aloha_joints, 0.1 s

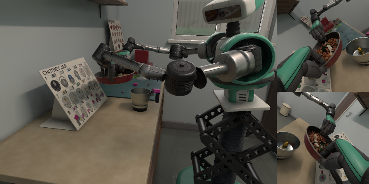R joints 84 36 -62 64 121 -71 -62, 617 -101 1001, 5 35 -93, 13 93 36, 0, tips 15 41 124, 20 53 126, 5 53 125, -12 55 122, -27 54 109. L joints 84 36 -62 64 120 -71 -62, 621 107 998, 6 -34 -94, -15 93 -34, 0, tips 16 -41 124, 22 -52 126, 4 -54 126, -12 -57 121, -27 -58 109. Torso joints 224. Base. Camera 332 1004 1244, 16 -94 -32, -98 -17 3
[1.467, 0.632, -1.091, 1.115, 2.088, -1.233, -1.082, 0.00, 0.016, -0.041, 0.124, 0.022, -0.052, 0.126, 0.004, -0.054, 0.126, -0.012, -0.057, 0.121, -0.027, -0.058, 0.109, 1.467, 0.625, -1.089, 1.114, 2.109, -1.242, -1.089, 0.00, 0.015, 0.041, 0.124, 0.020, 0.053, 0.126, 0.005, 0.053, 0.125, -0.012, 0.055, 0.122, -0.027, 0.054, 0.109, 0.224, 0.000, 0.000, 0.000]

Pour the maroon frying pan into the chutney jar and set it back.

[1.431, 0.637, -1.088, 1.126, 2.079, -1.211, -1.103, 0.00, 0.022, -0.074, 0.106, 0.019, -0.030, 0.114, 0.005, -0.043, 0.119, -0.012, -0.055, 0.120, -0.027, -0.058, 0.109, 1.433, 0.622, -1.085, 1.109, 2.101, -1.225, -1.118, 0.00, 0.019, 0.076, 0.105, 0.019, 0.029, 0.114, 0.005, 0.043, 0.120, -0.012, 0.052, 0.120, -0.027, 0.054, 0.109, 0.225, 0.000, 0.000, 0.000]
